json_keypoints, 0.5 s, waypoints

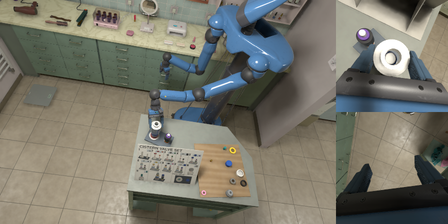R 335 -389 837, 0 0 -100, 0 100 0, 94. L 723 148 1024, 18 59 -78, 96 -30 0, 71. Base. Camera 1170 714 2287, -38 -41 -83, -86 49 15
{"right": {"points": [335.1, -389.4, 956.6, 335.0, -446.5, 836.6, 335.1, -332.5, 836.6]}, "left": {"points": [701.1, 76.5, 1118.0, 766.8, 134.2, 1024.0, 679.6, 161.2, 1024.0]}, "base": [0.0, 0.0, 0.000]}

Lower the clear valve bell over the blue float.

{"right": {"points": [334.9, -389.3, 956.6, 334.9, -446.4, 836.6, 335.0, -332.4, 836.6]}, "left": {"points": [700.8, 76.9, 1046.3, 764.8, 134.8, 952.2, 681.3, 160.8, 952.0]}, "base": [-0.1, 0.0, 0.000]}
